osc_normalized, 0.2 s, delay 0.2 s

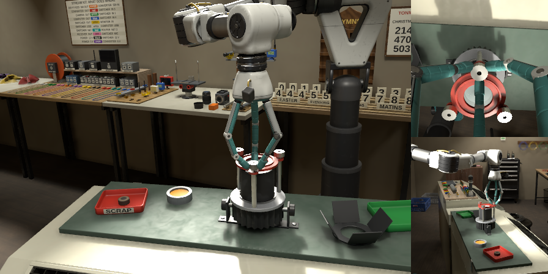R 604 -333 1039, 0 0 -100, -58 -81 0, 19, tips 0 -16 198, 14 7 199, -14 8 199. Base. Camera 1385 -335 1364, -94 -12 -32, -11 99 -5

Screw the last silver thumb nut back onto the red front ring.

[0.003, -0.001, -0.001, 0.001, 0.000, 0.656, 0.71, 0.000, -0.017, 0.002, 0.012, 0.007, 0.000, -0.020, 0.011, -0.003, 0.000, 0.000, 0.000]
